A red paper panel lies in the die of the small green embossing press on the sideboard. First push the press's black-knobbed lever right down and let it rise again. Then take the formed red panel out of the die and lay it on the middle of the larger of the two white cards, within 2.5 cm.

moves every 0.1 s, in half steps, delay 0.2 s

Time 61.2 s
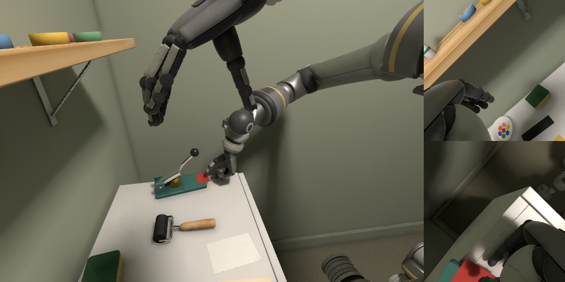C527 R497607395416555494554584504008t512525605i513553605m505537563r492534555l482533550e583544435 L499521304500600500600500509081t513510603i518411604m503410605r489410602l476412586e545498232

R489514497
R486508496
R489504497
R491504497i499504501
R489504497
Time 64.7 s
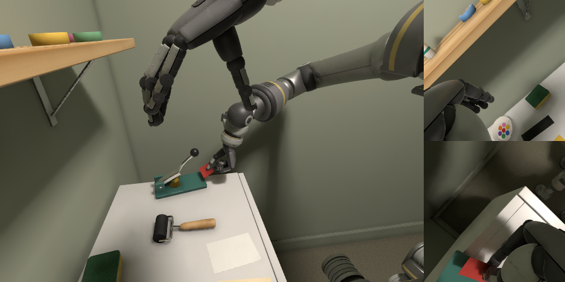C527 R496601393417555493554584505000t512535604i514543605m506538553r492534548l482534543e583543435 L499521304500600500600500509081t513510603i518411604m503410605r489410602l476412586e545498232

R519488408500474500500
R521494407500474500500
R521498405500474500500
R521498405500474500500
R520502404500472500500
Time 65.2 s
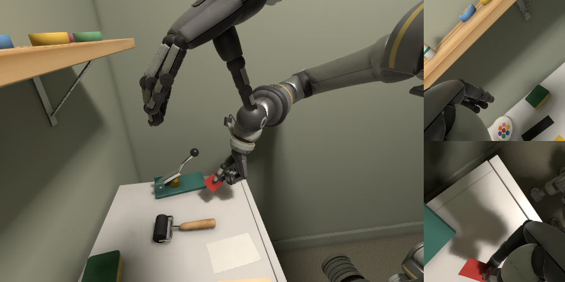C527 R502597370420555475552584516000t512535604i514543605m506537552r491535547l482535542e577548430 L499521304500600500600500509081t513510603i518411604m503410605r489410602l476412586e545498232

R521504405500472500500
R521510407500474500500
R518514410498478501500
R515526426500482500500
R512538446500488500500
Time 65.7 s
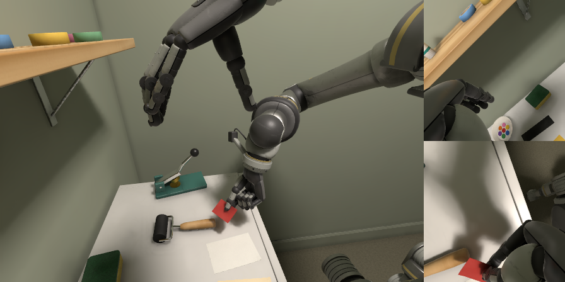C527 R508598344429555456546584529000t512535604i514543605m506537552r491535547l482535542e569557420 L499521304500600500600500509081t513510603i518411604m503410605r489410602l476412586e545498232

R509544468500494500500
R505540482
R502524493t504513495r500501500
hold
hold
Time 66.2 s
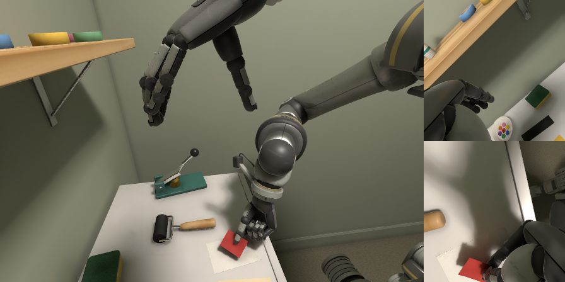C527 R511607330433554449543584533000t512535604i514543605m506537552r491535547l482535542e566565411 L499521304500600500600500509081t513510603i518411604m503410605r489410602l476412586e545498232

hold
hold
hold
R499500503
hold
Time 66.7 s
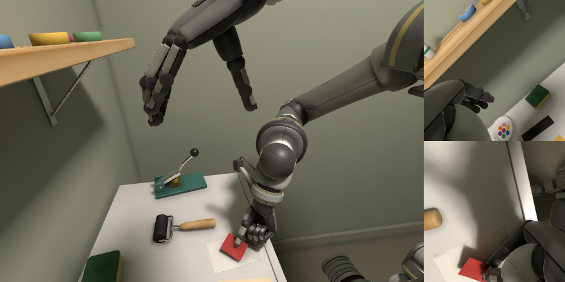C527 R511608330433554449543584533000t512535604i514543605m506537552r491536547l482535542e566565411 L499521304500600500600500509081t513510603i518411604m503410605r489410602l476412586e545498232

hold
hold
R500504500t502506498i501495498
R500510500t500499500i500499500
R500510500i500501500
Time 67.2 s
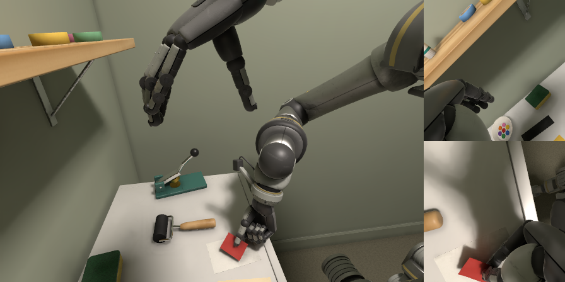C527 R511608330433554449543584533000t512535604i514543605m506537552r491536547l482535542e566565411 L499521304500600500600500509081t513510603i518411604m503410605r489410602l476412586e545498232

R500506500
Rt501500500i500501500
R502496499t501500500
R503490501t501496499i499509500
R503486503t500491499i498515499m500499505r500499504l500499501
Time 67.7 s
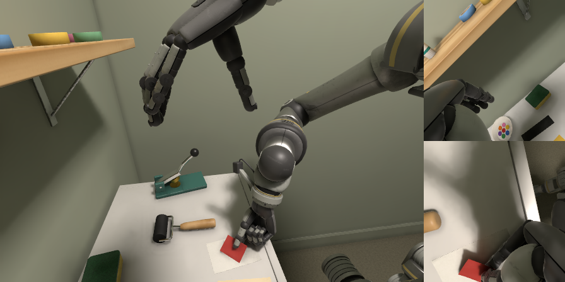C527 R511610330433554449543584533000t512532605i514543605m506537552r491536547l482535542e566566411 L499521304500600500600500509081t513510603i518411604m503410605r489410602l476412586e545498232

R506486506t500488499i498519499m500500506r500499503l500498504
R511484509t500488500i499513499m500499505r500498506
R516478512t500489500i500509500r500499504l501499505
R519474515t500489501i500507501m499500504r500501503
R522462518i500506501r500500502l501500503
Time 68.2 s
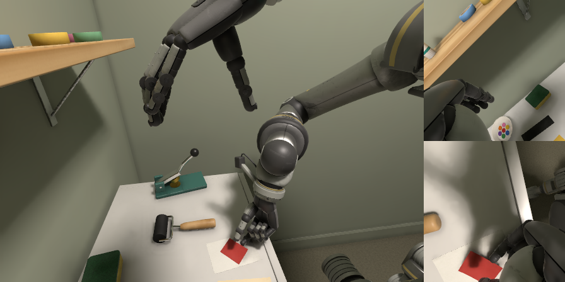C527 R513606331433554449543584533015t512522604i512560605m506537558r491535551l482533545e567564413 L499521304500600500600500509081t513510603i518411604m503410605r489410602l476412586e545498232

R525448519
R524436517m500500502
R522430516r500499501l500500501
R516436512
R511448507
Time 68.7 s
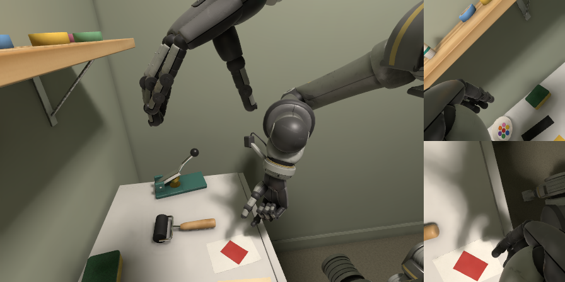C527 R519594336433554449543584533029t512511605i512568606m505537562r492534555l482533549e568558419 L499521304500600500600500509081t513510603i518411604m503410605r489410602l476412586e545498232

R506470505
hold
hold
hold
hold
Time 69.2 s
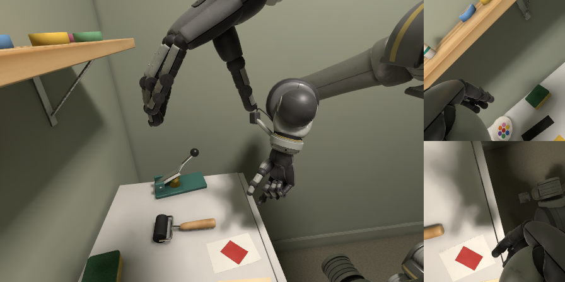C527 R521583338433554449543584533029t512510605i512568606m505536563r492533556l482533550e567553422 L499521304500600500600500509081t513510603i518411604m503410605r489410602l476412586e545498232

hold
hold
hold
hold
hold
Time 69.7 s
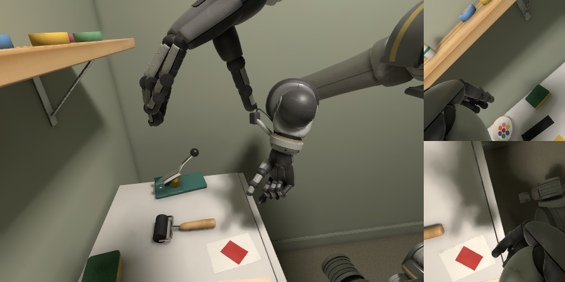C527 R521583338433554449543584533029t512510605i512568606m505536563r492533556l482533550e567553422 L499521304500600500600500509081t513510603i518411604m503410605r489410602l476412586e545498232

hold
hold
hold
hold
hold
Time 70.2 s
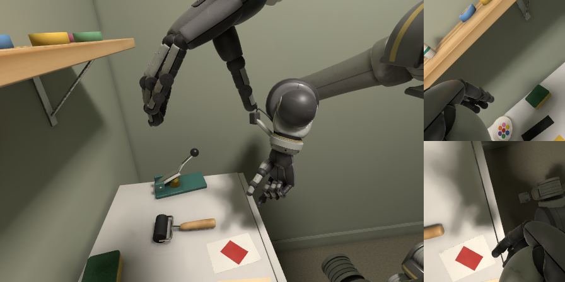C527 R521583338433554449543584533029t512510605i512568606m505536563r492533556l482533550e567553422 L499521304500600500600500509081t513510603i518411604m503410605r489410602l476412586e545498232

hold
hold
hold
hold
hold
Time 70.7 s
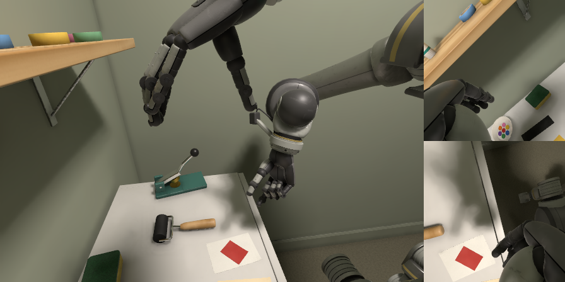C527 R521583338433554449543584533029t512510605i512568606m505536563r492533556l482533550e567553422 L499521304500600500600500509081t513510603i518411604m503410605r489410602l476412586e545498232

done
